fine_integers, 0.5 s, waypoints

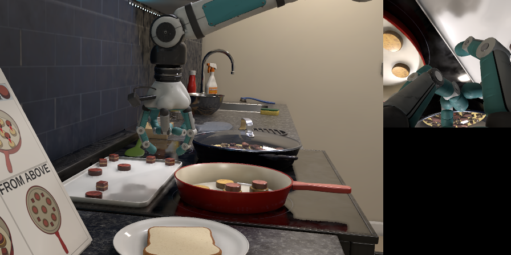R 768 -19 89, 1 -9 -100, 7 -99 9, 39, tips 0 28 100, 29 -9 147, 16 22 108, -16 22 108, -29 -9 147. Base. Camera 562 963 282, 15 -98 -15, -99 -16 4
76831,-1850,8891,30473,1107,27,3903,0,2806,10034,2917,-938,14688,1608,2204,10806,-1598,2201,10811,-2923,-938,14676,0,0,0

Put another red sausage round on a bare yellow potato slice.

84858,-1818,8852,26112,8125,1727,3903,0,2806,10034,2903,-957,14697,1608,2204,10806,-1599,2201,10811,-2913,-929,14680,-3,1,0
